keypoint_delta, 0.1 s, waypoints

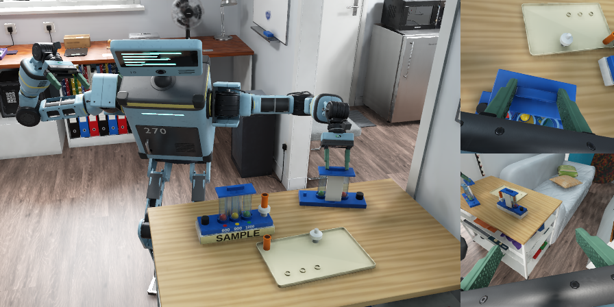R -569 553 1613, 64 42 -64, -59 -25 -76, 110. L 392 798 1464, -4 79 -61, -100 0 7, 59. Base. Camera 975, 0 46 89, 100 -1 0

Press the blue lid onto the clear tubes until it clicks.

R500500501500499500500500500 L506511540513500498487501500 B500500500
